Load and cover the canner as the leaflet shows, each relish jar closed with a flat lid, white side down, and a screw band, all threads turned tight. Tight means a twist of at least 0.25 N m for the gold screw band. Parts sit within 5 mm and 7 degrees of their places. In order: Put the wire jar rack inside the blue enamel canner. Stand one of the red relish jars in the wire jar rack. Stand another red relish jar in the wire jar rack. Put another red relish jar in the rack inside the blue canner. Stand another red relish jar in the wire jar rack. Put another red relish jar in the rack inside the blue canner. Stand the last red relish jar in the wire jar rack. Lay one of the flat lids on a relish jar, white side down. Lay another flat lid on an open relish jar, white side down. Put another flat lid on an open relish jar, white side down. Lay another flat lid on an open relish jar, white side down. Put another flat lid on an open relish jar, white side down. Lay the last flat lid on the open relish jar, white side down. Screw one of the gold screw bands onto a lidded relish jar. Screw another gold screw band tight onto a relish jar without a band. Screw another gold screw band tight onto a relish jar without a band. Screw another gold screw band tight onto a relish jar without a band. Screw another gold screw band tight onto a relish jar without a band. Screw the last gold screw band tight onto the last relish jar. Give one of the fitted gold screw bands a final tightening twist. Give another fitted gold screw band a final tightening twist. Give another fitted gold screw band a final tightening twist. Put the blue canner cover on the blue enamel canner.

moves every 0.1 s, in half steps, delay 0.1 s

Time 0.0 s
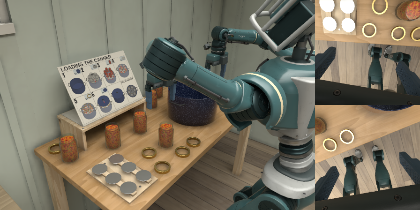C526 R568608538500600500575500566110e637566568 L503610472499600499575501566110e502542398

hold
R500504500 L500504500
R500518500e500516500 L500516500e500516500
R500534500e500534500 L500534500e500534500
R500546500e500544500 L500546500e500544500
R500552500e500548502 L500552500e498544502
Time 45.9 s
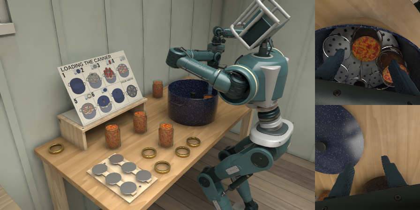C526 R600631680500600499583499445050e674583671 L576647596500600500483500401080e521583548

L444462474e476484441
L418482461500496500500e464500418
L398494453500494500500e462512402
L391498450500494500500e467518394
L391500448498496500500e475524395
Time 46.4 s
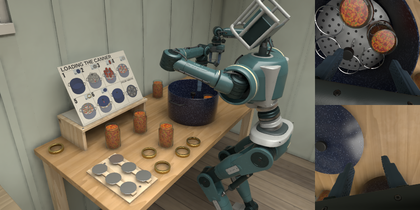C526 R600631680500600499583499445050e674582671 L553641586500600500488500401084e512583524

L389500448498496500500e484522398
L387500448500494500500e494520405
L389498450500494502500e499518411
L389500450500494502500e504520424
L391502450500494500500e507520434
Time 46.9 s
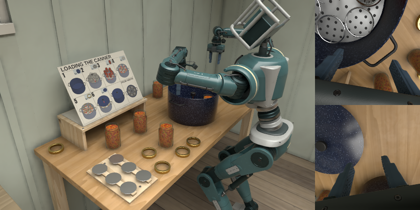C526 R600631680500600499583499445050e674582671 L526641573500600500492500400084e509588502

L391512450498494500500e508520445
L391524450500494502500e509520455
L394534453500496502500
L396540453500496500500
L402542458500494500500
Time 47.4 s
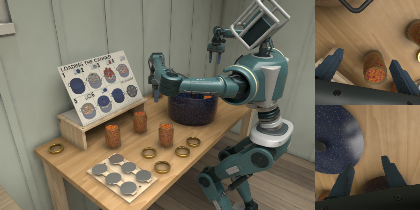C526 R600631680500600499583499445050e674583671 L493648558501600499497499400084e512596486

L412540461
L433532471500496502500
L456522481
L479512494
hold
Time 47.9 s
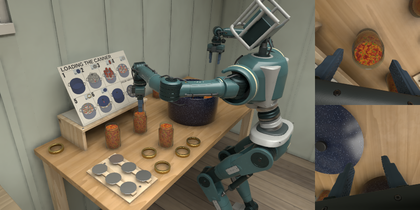C526 R600631680500600499583499445050e674583671 L476656551500600499501499400084e511599485

L500500502
hold
L500500500
L498510498
L496524496e503500494
L496536496
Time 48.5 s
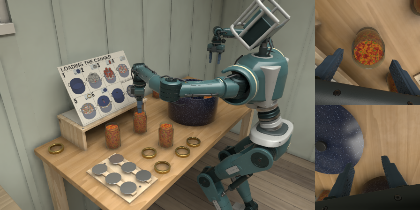C526 R600631680500600499583499445050e674583671 L476658550500600499500499400084e511600485

L498538500
L500534500
L500522500
L500512500
hold
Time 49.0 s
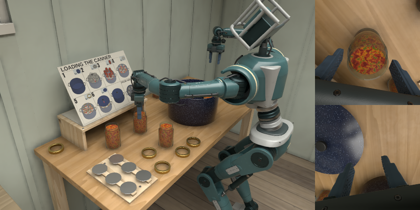C526 R600631680500600499583499445050e674582671 L476666550500600499500499400084e511602486

hold
L500500500500500500472
hold
hold
hold
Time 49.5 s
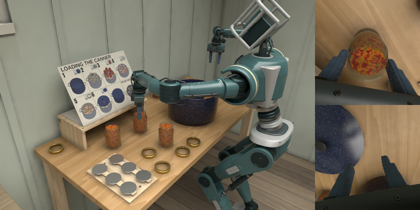C526 R600631680500600499583499445050e674582671 L476666550500600499501499400066e511602486

hold
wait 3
L502478502502500500500
L507452507502498500500
L518418516502494502500
L536394526502492500500
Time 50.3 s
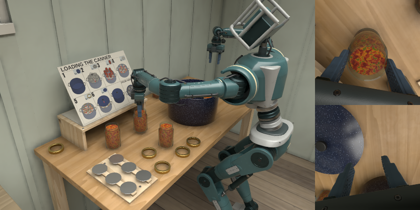C526 R599631680500600499583499445050e674583671 L476662550500600500501500400066e512601485

L547386535502488500500e501458512
L556388540500486500500e500452522
L560390542500484500500
L560392544500484502500
L565400549500484502500
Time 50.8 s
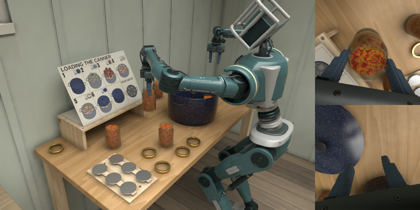C526 R600631680500600499583499445050e674583671 L489633560500600500513500401066e512590490

L575410556500480500500e503450551
L586434563500476500500e504452555
L595460570500476500500e506460561
L603480577500474500500e507466569
L603492577500472502500e510470575
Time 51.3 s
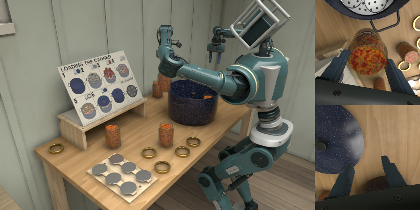C526 R600631680500600499583499445050e674582671 L514613578500600500535500406066e513576508

L603496577500472502500e518468580
L603498577502472500500e524468583
L603498577502472500500e531468588
L603496577500472500500e539470591
L601496577500472500500e547472591
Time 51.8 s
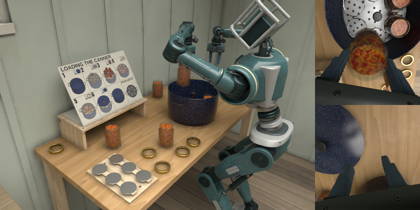C526 R600631680500600499583499445050e674582671 L540613597499600500557501418066e518569527

L601498577502472500500e555476590
L591504568502476500500e554484580
L578514558500480500500e551492570
L550538539500486500500e531506547
L526562523502492500500e507522529
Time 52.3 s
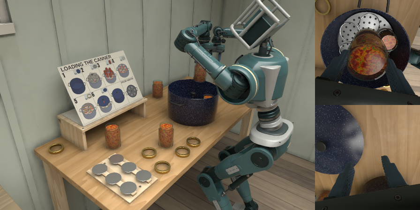C526 R600631680500600499583499445050e674582671 L568616617499600499575500434066e534565553

L509580509e492532517
L500590504500498500500e486536515
L498594500e487538513
L498588500e489538513
L498570500e493532511
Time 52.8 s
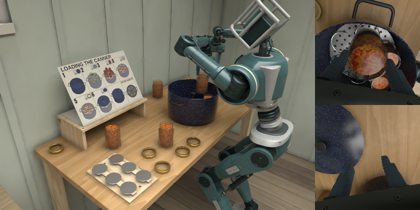C526 R599631680500600499583499445050e674582671 L570638619499600500577501436066e531573556

L500548500e495522508
L500524498e498510504
L500504498e500502502
Le500498500
hold
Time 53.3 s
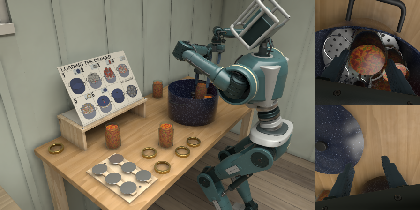C526 R600631680500600499583499445050e674582671 L570650619499600500577500436066e530579558

L500498500
L498514500
L498532500
L498544500
L498546500e499520508
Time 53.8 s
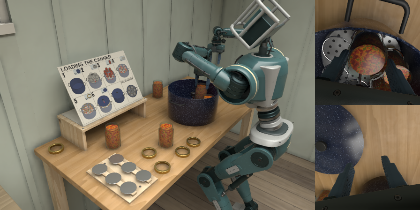C526 R600631680500600499583499445050e674582671 L569656619499600500577500436066e530582560

L500538500e501518508
L500524500e500512504
L500510498e500504502
Le502502502
L500508498
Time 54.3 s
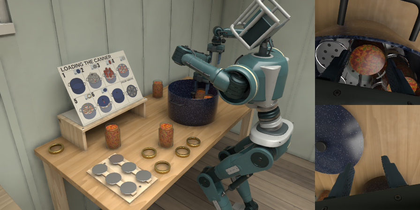C526 R600631680500600500583500445050e674582671 L569663619500600500577500436066e529585560

hold
L500496500500500500500
hold
hold
hold
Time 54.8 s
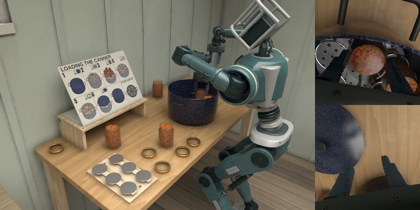C526 R600631680500600499583499445050e674583671 L569663619500600500577500436066e529585560

L500500500500500500514
hold
hold
hold
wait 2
L500488498500500502500
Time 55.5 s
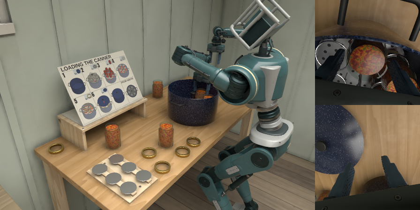C526 R600631680500600499583499445050e674583671 L569663620500600500577500436080e529585560

L500470498
L500444498
L498424496
L493422489500498500500e500458478
L484430478500494500500e493458467
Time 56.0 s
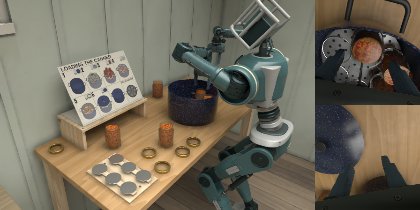C526 R600631680500600499583499445050e674582671 L569649619499600500577501436080e529577557

L464450458500488500500e477470447
L446468436500484500500e461480426
L432482421500480500500e455488409
L427486412498478500500e456492399
L425488410498476500500e463498394
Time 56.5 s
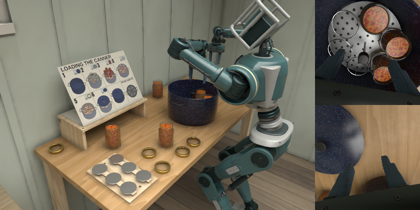C526 R600631680500600499583499445050e674582671 L556638603499600501586501448080e519572535

L425488410500476500500e471502388
L425488410500476500500e480508387
L423486408498476500500e487514390
L423486408498476500500e493520389
L427488410498478500500e503524396
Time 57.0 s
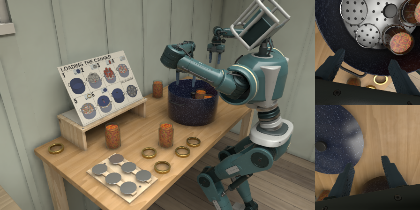C526 R600631680500600499583499445050e674582671 L535635578500600500595500469080e514575503

L428490414498478502500e508526402
L434490423498480502500e511530417
L450492441498484500500e512520439
L466494460498490500500
L482496482
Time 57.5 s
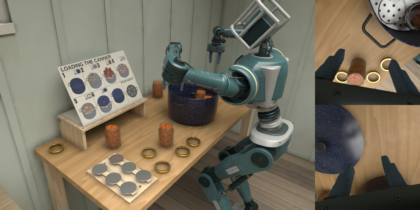C526 R600631680500600499583499445050e674583671 L519632559500600500599500486080e516581484

L495500493500498502500
hold
hold
hold
B500503500
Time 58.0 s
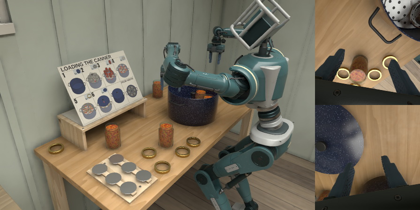C526 R600631680500600499583499445050e674583671 L517632556499600500599501488080e516582482

B500509500
B500516500
B500522500
B500527500
B500530500
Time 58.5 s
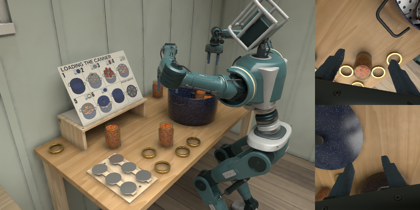C526 R594631672500600499583499445050e668583663 L511632549499600500599501488080e510582475

B500532500
B500534500
B501534500
B501532500
B500528500
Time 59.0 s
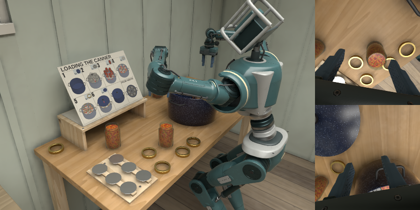C526 R583631660500600500583499445050e658583652 L500632536499600500599501488080e501582463

B500525500
B500520500
B500514500
B500508500
hold
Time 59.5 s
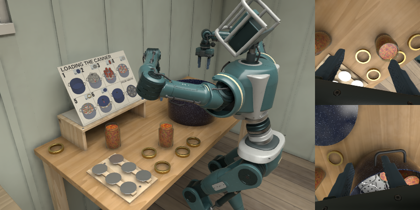C526 R575631651500600500583499445050e650583642 L492632528499600500599501488080e492582453

hold
hold
hold
hold
R481506504498508502500
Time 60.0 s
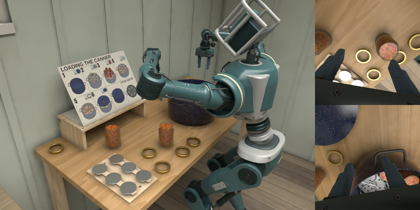C526 R575631651500600499583499445050e650583642 L492632528499600500599501488080e492582453

R457512508496520504534
R429520511493532507500
R404526516493542509500
R387532520491550511500
R381534522491554513500e408504496
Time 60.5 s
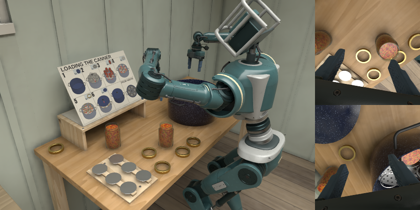C526 R557636654494600494565500424078e637582643 L493632528499600500599501488080e492582453

R377534521492556515500
R379532522494554517500
R377534525496554518500
R379532526498554518500
R385530524500552516500
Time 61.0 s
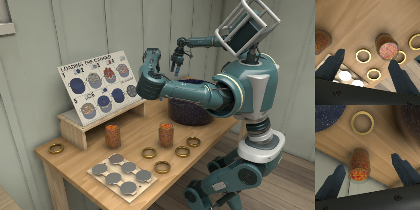C526 R521646661475597496513499401084e605588639 L492632528499600500599501488080e492582453

R395528523502548516500
R420522520503538512500
R446514515503524508500
R471506507501512506500
hold
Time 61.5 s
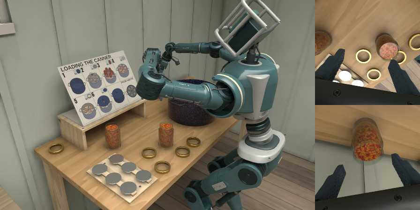C526 R502651666467594505484499401084e588595631 L492632528499600500599501488080e492582453

hold
hold
hold
hold
R490510499
R482524498
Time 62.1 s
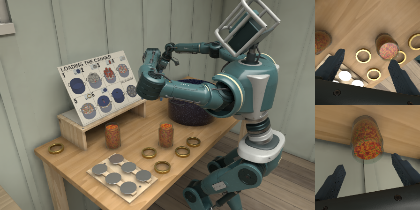C526 R501652666466594505483500401084e587596631 L493632528499600500599501488080e492582453

R486542497
R496550500
R500546500
R500534500
R500516500
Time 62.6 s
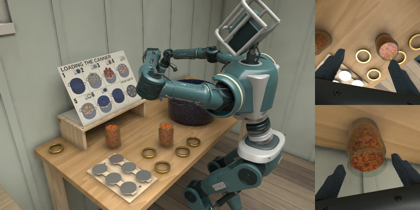C526 R499663665466594505483499401084e585603629 L492632528499600500599501488080e492582453

hold
hold
R500498500500500500472
hold
R500500500
hold
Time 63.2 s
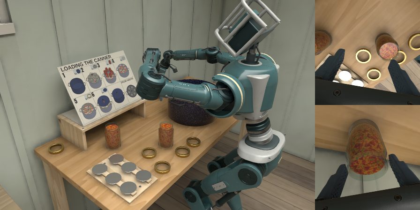C526 R499664665466594505483500401067e585603629 L492632528499600500599501488080e492582453

hold
hold
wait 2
R502480496500496500500
R505456488500488500500
R513418473502468500500
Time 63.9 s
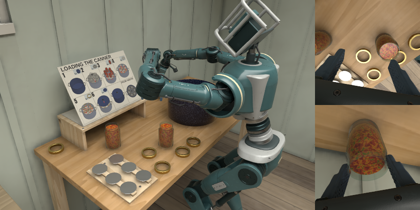C526 R500661664467594504488499401066e586601630 L492632528499600500599501488080e492582453

R523392456500448502500e542434520
R532382443500432502500
R537386435500422500500
R537388431500416500500
R539388432498416502500
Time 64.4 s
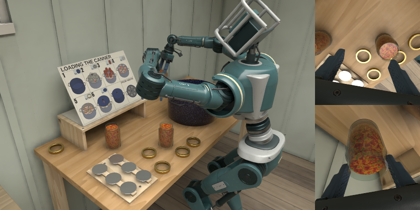C526 R508632649471594483550500414066e595586634 L492632528499600500599501488080e492582453

R541394432498418502500
R543408432500416502500
R546436426500408502500
R550464425498404500500
R550482429498406500500
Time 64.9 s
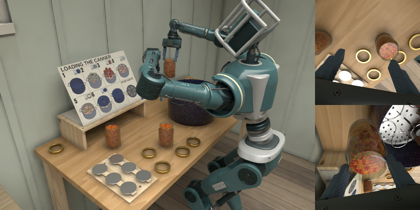C526 R519613631490594468596500471066e596579632 L492632528499600500599501488080e492582453

R547488433498412500500e500492496
R535492449498432500500e501492494
R524494466500454500500
R514496483500476500500
hold
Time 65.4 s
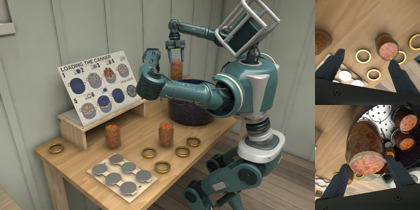C526 R529612617512594468594500534066e596578631 L492632528499600500599501488080e492582453

hold
hold
B500499500
B497495500
B492487500
B486479500
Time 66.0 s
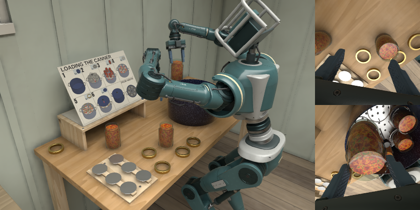C526 R530612618512594468594500534066e598578632 L494632528499600500599501488080e495582454

R504494500 B483474500
B484474500
B487478500
B491485501
hold
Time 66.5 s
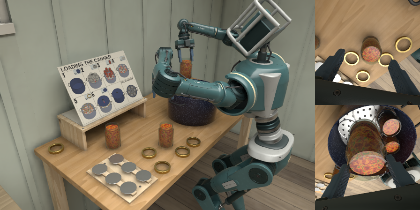C526 R545612623512594468594500534066e612578636 L509632533499600500599501488080e509582459

hold
hold
hold
hold
hold
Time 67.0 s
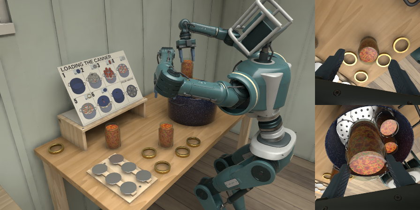C526 R545611623512594468594500535066e612578636 L509632533499600500599501488080e509582459

hold
R500512500
R502532500
R502556500
R502570500
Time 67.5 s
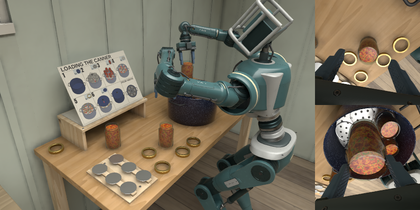C526 R545619623512594468594500535066e613581638 L509632533499600500599501488080e509582459

R502578500
R500578500498498500500
R500580500
R500574500e501526506
R502558498e498518504
